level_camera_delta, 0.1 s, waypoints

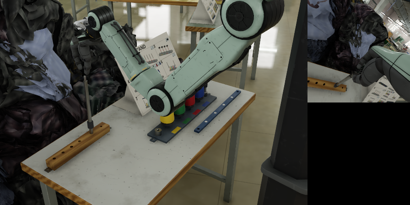R -277 597 1267, -3 100 4, -63 -5 77, 14, tips 20 33 149, 21 80 150, 8 53 89, -13 48 80. Camera 1695, -1 51 86, 100 1 0

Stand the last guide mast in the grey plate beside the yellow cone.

R500513499500500500499t500499501i500499500m500499500r500500499
